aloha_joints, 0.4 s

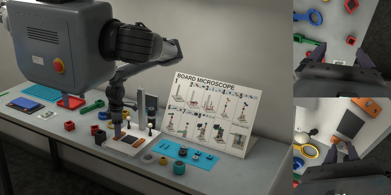R joints 70 -6 -119 84 -61 -17 50, 315 66 39, 0 1 -100, -76 -65 0, 34. L joints 86 67 -121 123 -61 -20 -130, 315 326 139, 0 0 -100, -100 3 0, 94. Torso joints 511. Base. Camera -789 -844 914, 74 50 -44, 55 -83 -2
[1.495, 1.169, -2.106, 2.155, -1.060, -0.345, -2.266, 1.00, 1.223, -0.105, -2.078, 1.462, -1.064, -0.296, 0.875, 0.36, 0.511, 0.000, 0.000, 0.000]

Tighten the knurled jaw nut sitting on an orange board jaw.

[1.492, 1.168, -2.107, 2.152, -1.056, -0.346, -2.268, 1.00, 1.292, -0.138, -2.176, 1.492, -0.983, -0.231, 0.028, 0.36, 0.512, 0.000, 0.000, 0.000]
